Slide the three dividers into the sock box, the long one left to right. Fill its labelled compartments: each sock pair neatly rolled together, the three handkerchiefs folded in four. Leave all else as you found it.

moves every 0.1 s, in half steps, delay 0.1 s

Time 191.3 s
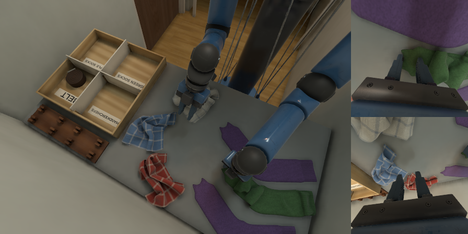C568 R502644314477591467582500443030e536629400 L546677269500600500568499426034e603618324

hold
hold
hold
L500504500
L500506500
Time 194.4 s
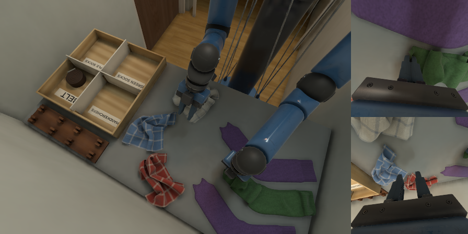C568 R502644314477591467582500443030e536629400 L545677270500600500567500426004e603618325

L488500514
L488498514
L487498515
L486500517
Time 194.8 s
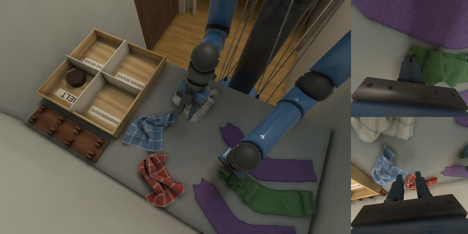C568 R502644314477591467582500443030e536629400 L542677273500600500567500426004e602618326

L486500517
L487500515
L492500509
hold
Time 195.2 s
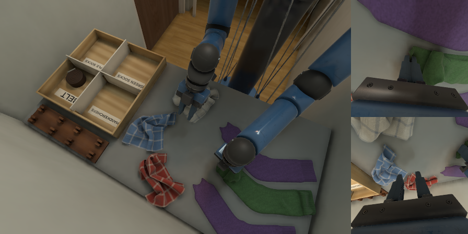C568 R502644314477591467582500443030e536629400 L539677276500600500567500426004e601618327

L500500500
hold
R499500502
R489500512 L492498502
R478498522 L485498505
R473498526 L483498506
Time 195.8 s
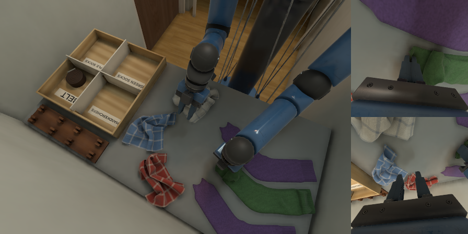C568 R501644315477591467582500443030e537629402 L538677276500600500567500426004e600617327

R473500526 L481498505
R473500526 L481498505
R473500526 L483496506
R473500526 L483498506
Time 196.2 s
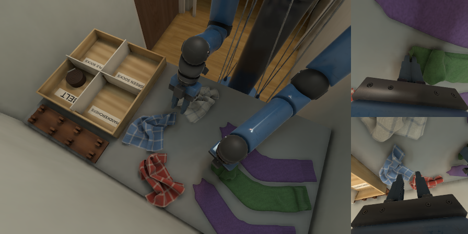C568 R494644321477591466582499443030e540628404 L534676278500600500567500426004e597616326

R473498526 L483498506
R472498525 L483498506
R474500524 L484498504
R485500514 L489498503
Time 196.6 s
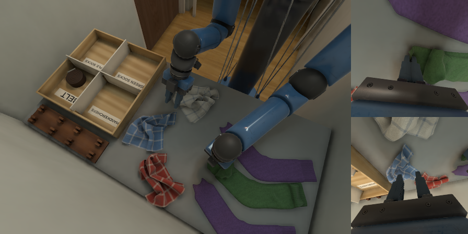C568 R488644327477591466582500443030e542628405 L530676279500600500567500426004e594614326

hold
hold
hold
L503492499504496505500
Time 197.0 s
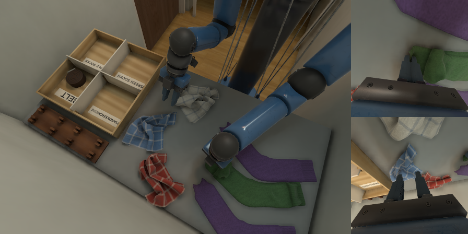C568 R487644328477591467582500443030e542628405 L529676279500600500567500426004e594614326

L504484498510492510500
L505482496512490511500
L506484494512490511500
L509484492513494514500
